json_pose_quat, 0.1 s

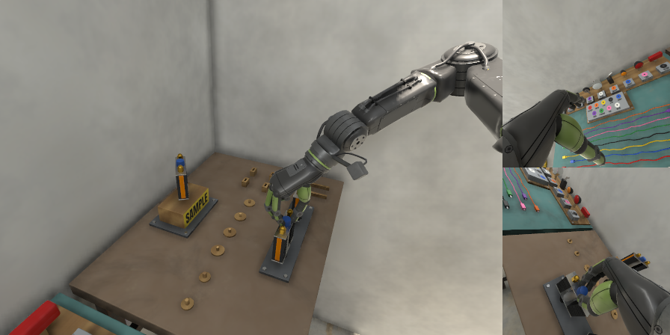R 380 -355 125, 0 0 -100, 95 30 0, 11, tips 15 32 124, 24 58 125, 5 58 124, -9 40 63, -21 39 57. L 511 320 382, 0 0 -100, -100 0 0, 96, tips 15 12 123, 21 -106 124, 4 -106 125, -13 -107 122, -28 -104 102. Base. Camera 401 137 547, 11 -85 -52, -99 -14 3
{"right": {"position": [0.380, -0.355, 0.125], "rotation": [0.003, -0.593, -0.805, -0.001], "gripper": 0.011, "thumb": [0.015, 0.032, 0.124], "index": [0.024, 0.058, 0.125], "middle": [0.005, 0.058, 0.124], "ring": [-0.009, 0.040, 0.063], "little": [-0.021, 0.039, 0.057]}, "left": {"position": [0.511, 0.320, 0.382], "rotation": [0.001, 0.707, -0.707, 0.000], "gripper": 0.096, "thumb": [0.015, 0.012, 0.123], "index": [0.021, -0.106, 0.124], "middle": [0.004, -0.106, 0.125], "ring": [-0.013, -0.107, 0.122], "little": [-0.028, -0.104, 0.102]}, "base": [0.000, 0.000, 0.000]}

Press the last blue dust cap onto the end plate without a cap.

{"right": {"position": [0.381, -0.355, 0.126], "gripper": 0.000, "thumb": [0.017, 0.050, 0.118], "index": [0.022, 0.048, 0.122], "middle": [0.006, 0.051, 0.121], "ring": [-0.009, 0.040, 0.060], "little": [-0.021, 0.040, 0.055]}, "left": {"rotation": [0.001, 0.707, -0.707, -0.001]}}
